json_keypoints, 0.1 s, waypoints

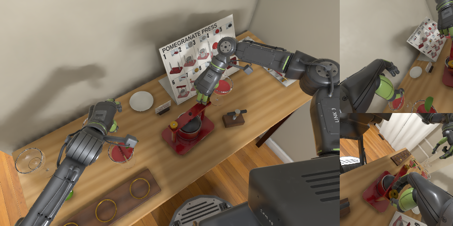R 508 -93 194, 2 1 -100, -49 87 0, 20, tips 15 27 124, 24 63 125, 6 62 125, -10 43 56, -21 42 52. L 470 261 307, 30 -10 -95, -89 32 -31, 44, tips 15 -18 124, 24 -77 125, 7 -76 125, -10 -41 66, -21 -40 59. Base. Camera 96 190 915, 48 -15 -87, -33 -94 -2
{"right": {"points": [504.9, -94.5, 314.1, 517.7, -110.9, 194.2, 497.8, -75.8, 194.1], "thumb": [15.1, 27.3, 123.9], "index": [24.1, 63.4, 125.3], "middle": [6.3, 61.9, 125.2], "ring": [-10.1, 42.9, 56.5], "little": [-21.4, 41.9, 51.5]}, "left": {"points": [434.8, 273.4, 421.0, 441.9, 271.2, 297.1, 499.0, 250.8, 317.1], "thumb": [15.0, -17.7, 124.2], "index": [24.1, -76.5, 125.1], "middle": [6.7, -76.5, 124.9], "ring": [-9.9, -40.5, 66.0], "little": [-21.1, -39.5, 59.5]}, "base": [0.0, 0.0, 0.000]}

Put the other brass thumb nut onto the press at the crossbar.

{"right": {"points": [506.6, -94.2, 316.1, 505.4, -106.3, 196.0, 513.8, -81.8, 196.3], "thumb": [17.8, 41.6, 120.4], "index": [22.0, 55.3, 123.0], "middle": [6.3, 55.3, 123.1], "ring": [-10.3, 43.0, 56.6], "little": [-21.2, 40.9, 51.5]}, "left": {"points": [434.8, 273.7, 420.9, 442.1, 271.5, 297.0, 499.0, 250.7, 317.2], "thumb": [15.1, -17.7, 124.3], "index": [24.1, -76.6, 125.1], "ring": [-9.9, -40.4, 65.6], "little": [-20.8, -39.6, 59.5]}, "base": [0.1, -0.1, 0.000]}
